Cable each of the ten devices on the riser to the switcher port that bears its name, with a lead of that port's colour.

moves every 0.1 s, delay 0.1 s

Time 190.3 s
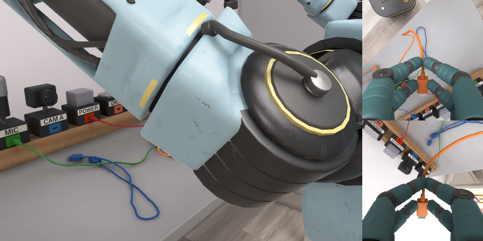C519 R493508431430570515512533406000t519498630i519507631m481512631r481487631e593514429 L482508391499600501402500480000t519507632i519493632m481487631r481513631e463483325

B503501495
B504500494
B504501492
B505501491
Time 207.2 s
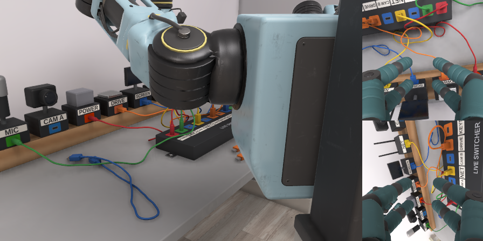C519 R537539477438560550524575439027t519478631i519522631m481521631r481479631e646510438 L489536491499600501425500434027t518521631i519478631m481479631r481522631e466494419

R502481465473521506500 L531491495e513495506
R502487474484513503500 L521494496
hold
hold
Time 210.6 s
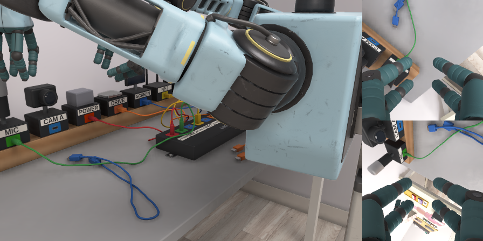C519 R461534434432571479571554454027t519478631i519522631m481521631r481479631e544506505 L419534416499600500510500400027t518521631i519478631m481479631r481522631e459492352

hold
hold
hold
hold
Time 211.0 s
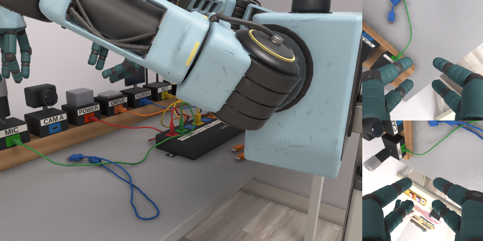C519 R459534432433571477572554456027t519478631i519522631m481521631r481479631e541506505 L418534414499600500512500401027t518521631i519478631m481479631r481522631e459492350

hold
R511508499499502497500t500498500i500502500m500503500r500497500 L508509511t500503500i500497500m500497500r500502500
R522515497497506493500 L517519523500501500500
R533523495493514484500 L528530537500504500500i500498500
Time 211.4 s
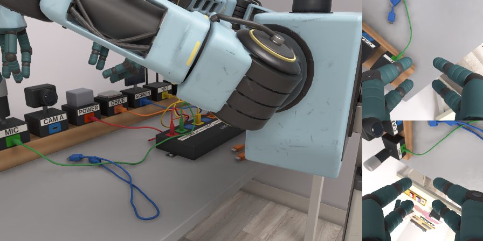C519 R459534432433571477572553455028t519478631i519522631m481522631r481478631e541507506 L418534414499600500512500401028t518522631i519478631m481478631r481522631e459492350

R539528494490523475500m500501500 L534538547500507500500m500499500e498510527
R540530494488532466500 L538543552500509500500e499512533
R539532494489539462500 L539547553500511500500e501514536
R537533494492544460500 L538552551501512499500e501519539
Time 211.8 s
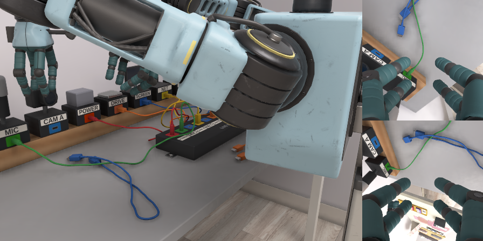C519 R470542431446582482570533437031t519476631i519524631m481524631r481476631e540507505 L427545427499600499507500400032t518524631i519476631m481476631r481524631e459495357

R535535493495547461500 L536556548501512499500
R532539494499546464500e474501475 L530558541501511499500
R528541494502542468500e476505477 L524558533501509500500
R522539496504532476500 L517550523501506500500
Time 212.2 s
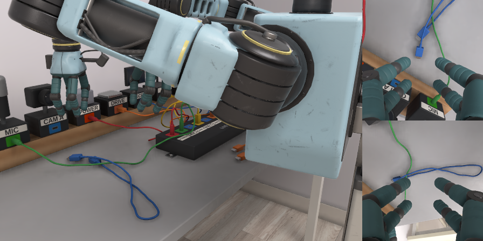C519 R482554429478597493539502408031t519476631i519524631m481524631r481476631e532506498 L438561442500600499495499400032t518524631i519476631m481476631r481524631e459501369

R516534497503521484500 L512540514
R510523498502511492500 L507524507
hold
hold
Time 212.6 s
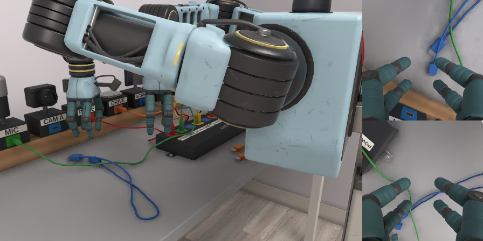C519 R488565428499600500511500401031t519476631i519524631m481524631r481476631e528509494 L442575449500600500489500401032t518524631i519476631m481476631r481524631e459508375

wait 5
L500500499
R500500499
hold
hold
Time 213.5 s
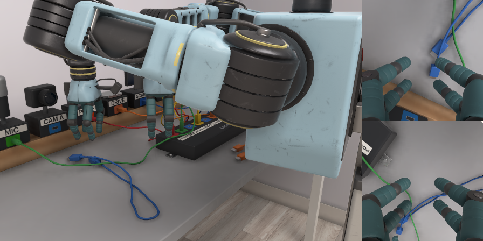C519 R488566428500600500510500400031t519476631i519524631m481524631r481476631e527509494 L442577449500600500489500401032t518524631i519476631m481476631r481524631e459508375

hold
L501499499
hold
L500501498500501499500t500501500i500499500m500499500r500501500
L496508491499505493500
L492517483498508487500
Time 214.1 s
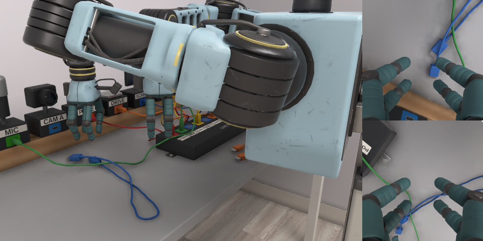C519 R488566428500600500510500400031t519476631i519524631m481524631r481476631e527509494 L442577448502600500488500401033t518525631i519476631m481475631r481524631e459509375

L492527480498509486500
L495533482498507489500
L499531488
L502524493
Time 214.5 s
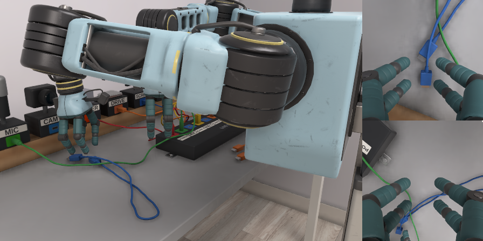C519 R488567428500600500510500400031t519476631i519524631m481524631r481476631e527509494 L440586443515599497480500402034t518525631i519475631m481475631r481525631e457516373

L502515497
hold
hold
hold
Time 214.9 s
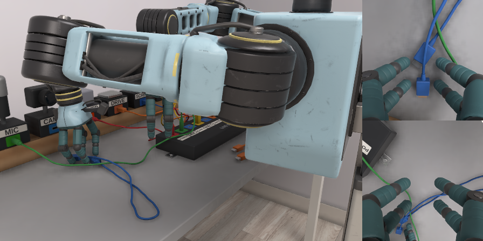C519 R488566428500600500510500400031t519476631i519524631m481524631r481476631e527509494 L440590442515599497479500402034t518525631i519475631m481475631r481525631e457518373

L501500499
L501499499
Lr500501501
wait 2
L501499500t500502500i500498500m500510501r500499500
Lm500516497r500489500e502497502
Lm500517496r500487499
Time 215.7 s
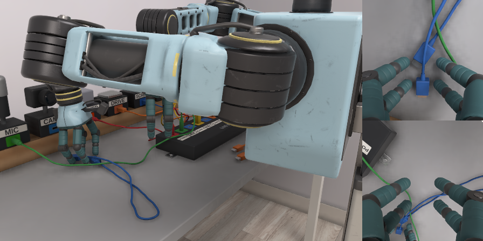C519 R488566428500600500510500400031t519476631i519524631m481524631r481476631e527509494 L440590442515599497479500402036t518527631i519474631m481482631r481522631e457518373

Lm500518493
Lm500517493
Lm500518492
L501500499m500518491
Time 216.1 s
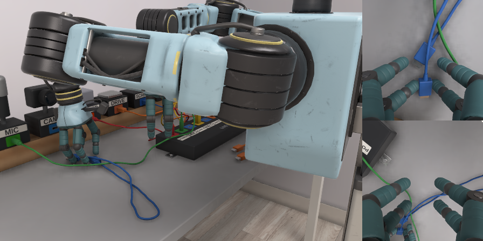C519 R488566428500600500510500400031t519476631i519524631m481524631r481476631e527509494 L440589442515599497479500402037t518527631i519473631m481489629r481520632e457517374

Lm500518490r500491498
Lm500518490
hold
Lm500517491
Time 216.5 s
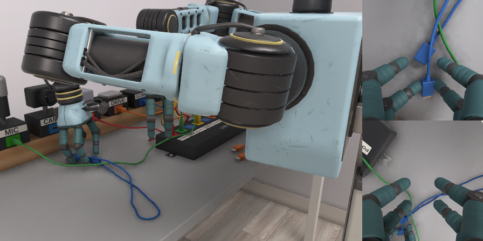C519 R488566428500600500510500400031t519476631i519524631m481524631r481476631e527509494 L440589442515599497479500402037t518527631i519473631m481493627r481523633e457517374

hold
hold
L501497499
L501492499
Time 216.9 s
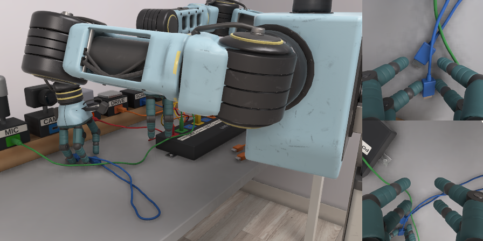C519 R488566428500600500510500400031t519476631i519524631m481524631r481476631e527509494 L440589442515599496479500402037t518527631i519473631m481494627r481525634e457517374

L501482499
L501472499
L501466499
L501466500
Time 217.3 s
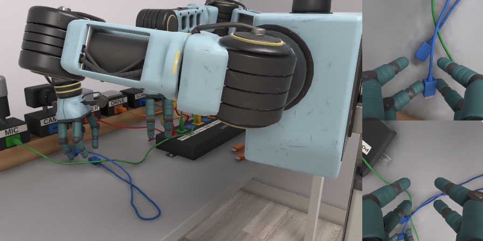C519 R488566428500600500510500400031t519476631i519524631m481524631r481476631e527509494 L440584442515599497480500402037t518527631i519473631m481495627r481526634e457515373

L501475500
hold
hold
hold
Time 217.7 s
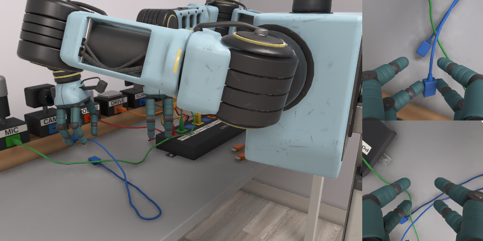C519 R488566428500600500510500400031t519476631i519524631m481524631r481476631e527509494 L440576442515599497480500402037t518527631i519473631m481496627r481526634e457512372

hold
Lt500493500i500508500m500507498
Lt500479499i500516497m500511497
Lt500478498i500516497
Lt500482497i500516496m500514494
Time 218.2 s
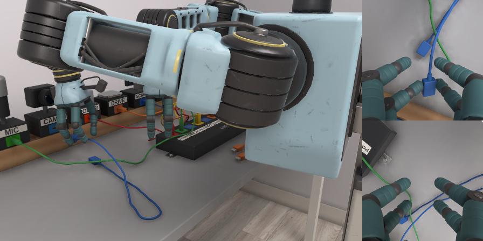C519 R488566428500600500510500400031t519476631i519524631m481524631r481476631e527509494 L440576442515599497480500402023t518519631i519480631m481494628r481525634e458512372

Li500515496m500517491
Lm500518490
hold
hold
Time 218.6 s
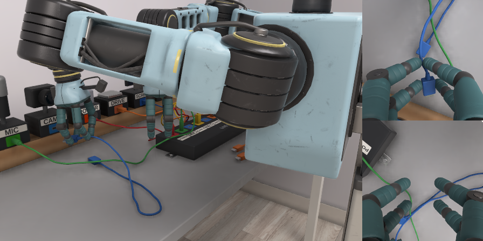C519 R488566428500600500510500400031t519476631i519524631m481524631r481476631e527509494 L440576442515599497480500402000t518508631i519491629m481494629r481525634e458512372

hold
L498483490500500501500
R499499500 L495469478501500502500e497479477
R488493502500503500500 L488463456501500506500
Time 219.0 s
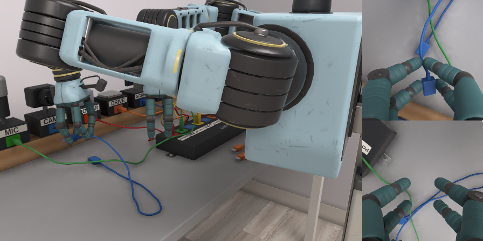C519 R488567428500600500510500400031t519476631i519524631m481524631r481476631e527509494 L439573440514599497480500402000t518508631i519492630m481494629r481525634e457510370

R474487505500508500500 L483470436502500509500
R457486508500521500500 L479483424502500510500
R443490511500533500500e485496478 L478494421502500510500
R434498513501546500500e481499471 L481500433501500507500
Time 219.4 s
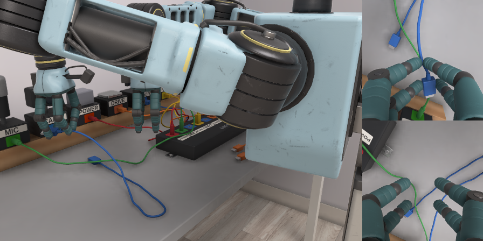C519 R477563430501600500493500400031t519476631i519524631m481524631r481476631e525509490 L433566419504600500480500402000t518508631i519492630m481495629r481525634e455503347

R431508515501552501500e478505466 L487502449500500505500
R438522514501551501500e479512466 L493501469
R449534512501546502500
R465537509501533502500
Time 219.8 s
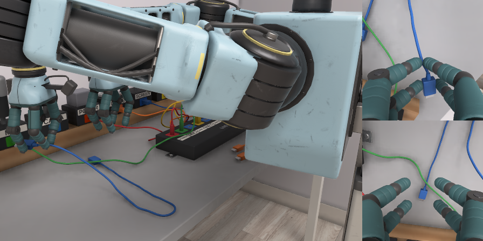C519 R457568434502600500443501418031t519476631i519524631m481524631r481476631e518511480 L429566406500600500480500402000t519508631i519492630m481495629r481525634e456504335

R479533506501521502500
R490522503
hold
hold
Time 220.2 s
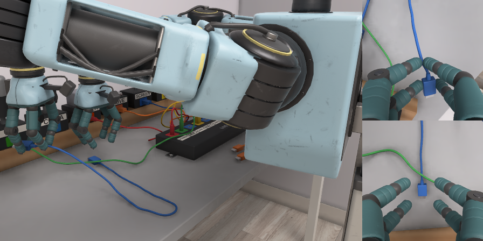C519 R451576435501600500430501429031t519476631i519524631m481524631r481476631e516515476 L429566406500600500480500402000t519508631i519492630m481495629r481525634e456504335

R501501500
L501500500
hold
hold
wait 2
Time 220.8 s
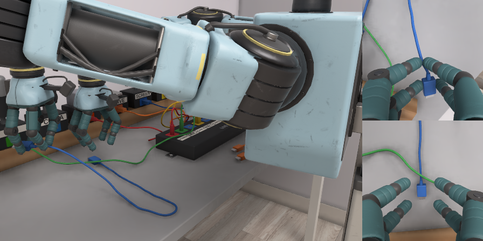C519 R451577435500600501429501429031t519476631i519524631m481524631r481476631e516516476 L429567406500600500480500402000t519508631i519492630m481495629r481525634e456504335

R502499501 L502499501
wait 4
R501500501
R496503506500499500500
R490507513500498500500
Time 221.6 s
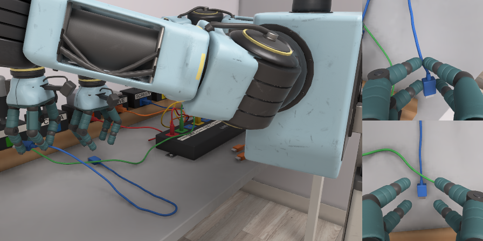C519 R451577436500600500429501429031t519476631i519524631m481524631r481476631e516516476 L429566406500600500480500402000t519507631i519492630m481495629r481525634e456504335

R485511517500497500500
R485514518500497501500
R489519514500497501500
R494523508
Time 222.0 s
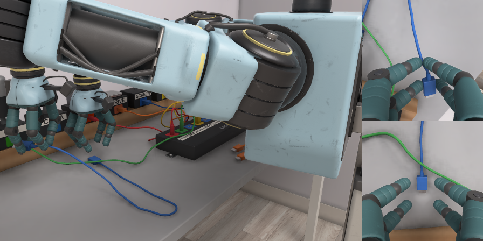C519 R446581441501600500431501427031t519476631i519524631m481524631r481476631e515519474 L429567406500600500480500402000t519507631i519492630m481495629r481526634e456504335

R501526502
R506524497
R513517490e501504504
R517509486
